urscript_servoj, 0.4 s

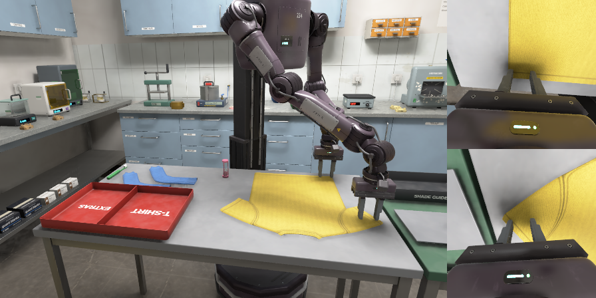R joints 35 -11 -5 29 15 -64 45, 568 -105 20, 0 0 -100, -74 -67 0, 36. L joints -7 16 -36 91 -32 -74 21, 299 73 21, 0 0 -100, -74 -67 0, 36. Torso joints 930. Base. Camera 903 -929 509, -76 57 -32, 61 79 -2
servoj([0.6079, -0.1985, -0.0910, 0.5069, 0.2538, -1.1180, 0.7935]) # right
rq_move(171) # right
servoj([-0.1246, 0.2830, -0.6333, 1.5955, -0.5519, -1.2870, 0.3719]) # left
rq_move(172) # left
set_torso([0.930])
set_base([0.000, 0.000, 0.0000])

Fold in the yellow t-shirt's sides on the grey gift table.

servoj([0.6243, -0.1996, -0.0860, 0.4716, 0.2458, -1.0994, 0.8014]) # right
servoj([-0.1217, 0.2857, -0.6384, 1.5880, -0.5471, -1.2780, 0.3709]) # left
set_base([0.000, 0.000, 0.0001])
